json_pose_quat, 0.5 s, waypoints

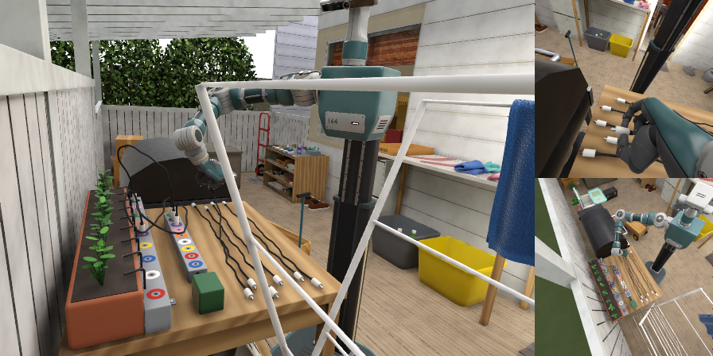R 315 -372 82, -7 -37 -93, -80 58 -17, 1, tips 16 35 106, 21 57 108, 7 45 63, -10 43 56, -22 42 51. Base. Camera 1053 484 421, -76 -61 -25, -64 77 6
{"arm": {"position": [0.315, -0.372, 0.082], "rotation": [0.116, 0.435, -0.880, 0.152], "gripper": 0.001, "thumb": [0.016, 0.035, 0.106], "index": [0.021, 0.057, 0.108], "middle": [0.007, 0.045, 0.063], "ring": [-0.010, 0.043, 0.056], "little": [-0.022, 0.042, 0.051]}, "base": [0.000, 0.000, 0.000]}

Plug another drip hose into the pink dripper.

{"arm": {"position": [0.331, -0.365, 0.135], "rotation": [-0.001, 0.294, -0.938, 0.185], "gripper": 0.000, "thumb": [0.018, 0.041, 0.103], "index": [0.020, 0.051, 0.105], "middle": [0.007, 0.045, 0.062], "ring": [-0.010, 0.043, 0.055]}}
